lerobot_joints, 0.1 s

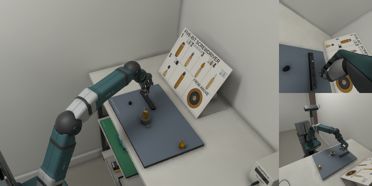R joints -14 21 66 53 -20, 669 157 103, 11 -18 -98, 87 50 0, 0, tips 15 38 124, 16 53 126, 7 44 70. Torso joints 322. Camera 4 -702 1068, 43 60 -67, 82 -57 1
{"j1.pos": -14.2, "j2.pos": 21.3, "j3.pos": 66.4, "j4.pos": 53.5, "j5.pos": -19.9, "grip.pos": 0, "thumb_x.pos": 15.0, "thumb_y.pos": 37.6, "thumb_z.pos": 124.4, "index_x.pos": 16.3, "index_y.pos": 52.9, "index_z.pos": 125.9, "middle_x.pos": 6.7, "middle_y.pos": 44.1, "middle_z.pos": 70.2, "t1.pos": 322.1}

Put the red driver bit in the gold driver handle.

{"j1.pos": -11.6, "j2.pos": 15.4, "j3.pos": 70.3, "j4.pos": 55.5, "j5.pos": -19.8, "grip.pos": 0, "thumb_x.pos": 15.3, "thumb_y.pos": 42.5, "thumb_z.pos": 123.0, "index_x.pos": 16.8, "index_y.pos": 47.7, "index_z.pos": 124.2, "middle_x.pos": 6.7, "middle_y.pos": 44.1, "middle_z.pos": 70.1, "t1.pos": 322.1}
